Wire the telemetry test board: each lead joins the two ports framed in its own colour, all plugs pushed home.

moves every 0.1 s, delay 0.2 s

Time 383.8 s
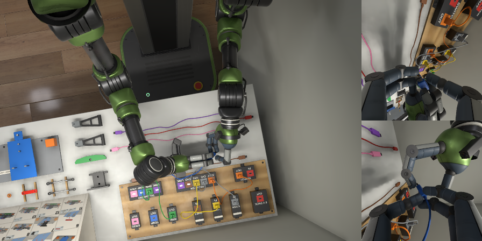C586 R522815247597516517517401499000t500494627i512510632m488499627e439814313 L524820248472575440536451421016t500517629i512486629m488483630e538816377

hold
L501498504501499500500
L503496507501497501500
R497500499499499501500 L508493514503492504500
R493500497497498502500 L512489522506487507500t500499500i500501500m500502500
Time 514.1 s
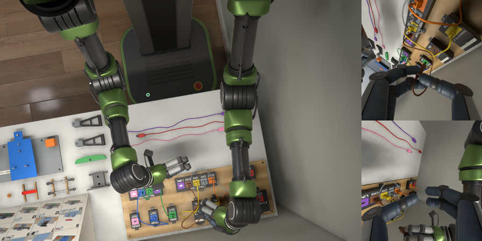C586 R500806240587544524533414538013t500485629i512515631m488515631e436798311 L513815201438578506546543423000t500504626i512488633m488503626e538779297

R500501501 L500501501
R500508501e500508499 L500508501e500507498
R500517501e500517500 L500517501e500516498
R500526501e500525500 L500526502e500523498
R500530501e500527501 L500530501e500525499
R500530501e500526501 L500530501e500525499
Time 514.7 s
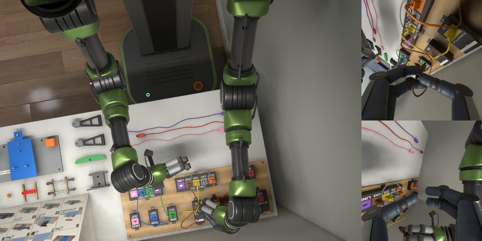C586 R500810240587544524533414538013t500485629i512515631m488515631e436800311 L513819201438578506546543423000t500504626i512488633m488503626e538782297

R500526501e500526500 L500526501e500524498
R500518501e501525497 L500518501e500523497
hold
L500502501
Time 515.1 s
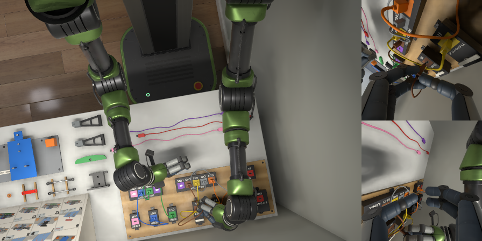C586 R500820240587544524533414538013t500485629i512515631m488515631e436809312 L513829201438578506546543423000t500504626i512488633m488503626e538791297

R500499501
hold
hold
hold
